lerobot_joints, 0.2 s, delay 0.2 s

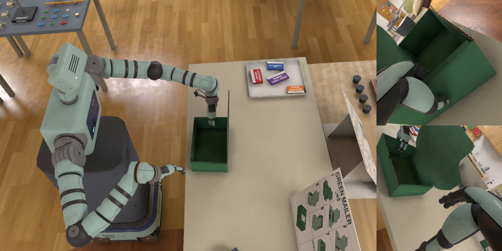R joints 31 82 -14 130 93 -73 47, 439 -261 224, 7 4 -100, 88 47 8, 81, tips 13 -10 103, 18 89 104, 3 90 105. L joints 66 31 -46 46 120 -84 -50, 602 140 39, 0 0 -100, -5 100 0, 4, tips 11 -33 103, 16 -48 104, 4 -50 104. Torso joints 238. Base. Camera 659 -950 1519, -10 59 -80, 99 2 -11
{"right_j1.pos": 30.8, "right_j2.pos": 82.1, "right_j3.pos": -14.4, "right_j4.pos": 130.3, "right_j5.pos": 93.1, "right_j6.pos": -73.0, "right_j7.pos": 46.7, "right_grip.pos": 100, "right_thumb_x.pos": 13.2, "right_thumb_y.pos": -10.3, "right_thumb_z.pos": 103.2, "right_index_x.pos": 18.1, "right_index_y.pos": 88.8, "right_index_z.pos": 104.4, "right_middle_x.pos": 3.4, "right_middle_y.pos": 90.1, "right_middle_z.pos": 105.0, "left_j1.pos": 65.5, "left_j2.pos": 30.9, "left_j3.pos": -45.9, "left_j4.pos": 45.7, "left_j5.pos": 120.3, "left_j6.pos": -84.0, "left_j7.pos": -50.2, "left_grip.pos": 4, "left_thumb_x.pos": 11.2, "left_thumb_y.pos": -33.2, "left_thumb_z.pos": 103.2, "left_index_x.pos": 16.4, "left_index_y.pos": -48.4, "left_index_z.pos": 104.0, "left_middle_x.pos": 4.1, "left_middle_y.pos": -50.3, "left_middle_z.pos": 104.0, "t1.pos": 238.3, "forward.pos": 0.0, "left.pos": 0.0, "turn_left.pos": 0.0}

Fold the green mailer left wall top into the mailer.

{"right_j1.pos": 31.1, "right_j2.pos": 82.2, "right_j3.pos": -14.5, "right_j4.pos": 130.3, "right_j5.pos": 93.4, "right_j6.pos": -73.3, "right_j7.pos": 46.8, "right_grip.pos": 100, "right_thumb_x.pos": 13.2, "right_thumb_y.pos": -10.4, "right_thumb_z.pos": 103.2, "right_index_x.pos": 18.2, "right_index_y.pos": 88.8, "right_index_z.pos": 104.6, "right_middle_x.pos": 3.7, "right_middle_y.pos": 91.0, "right_middle_z.pos": 105.3, "left_j1.pos": 65.5, "left_j2.pos": 30.9, "left_j3.pos": -45.9, "left_j4.pos": 45.7, "left_j5.pos": 120.2, "left_j6.pos": -83.9, "left_j7.pos": -50.1, "left_grip.pos": 0, "left_thumb_x.pos": 17.7, "left_thumb_y.pos": -60.9, "left_thumb_z.pos": 87.7, "left_index_x.pos": 16.5, "left_index_y.pos": -29.8, "left_index_z.pos": 94.7, "left_middle_x.pos": 4.1, "left_middle_y.pos": -37.3, "left_middle_z.pos": 97.0, "t1.pos": 238.0, "forward.pos": -0.1, "left.pos": 0.0, "turn_left.pos": 0.0}
